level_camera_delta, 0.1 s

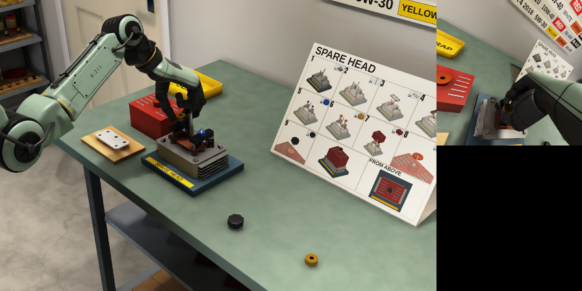R -97 646 1181, 0 100 0, 94 0 35, 16, tips 21 39 148, 31 74 149, 7 75 149, -13 48 75. Base. Camera 785, 0 53 85, 100 0 0

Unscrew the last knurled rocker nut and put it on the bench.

R501499499500465500484t500520493i499490497m500491496r500500498 B500500500
